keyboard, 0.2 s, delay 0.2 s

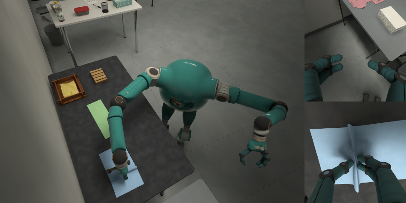R -120 1113 356, -1 100 0, -46 0 89, 7, tips 0 -12 145, 12 13 146, -12 12 146. L 559 948 354, -4 82 -58, -100 0 7, 56, tips 0 37 134, 12 -36 136, -12 -36 136. Base. Camera 1136, 3 78 62, 100 -4 0

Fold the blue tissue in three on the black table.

R> a4 r21 w7 k1 l1 x7 thumb 0 2 0 index 0 -2 0 middle 0 -2 0
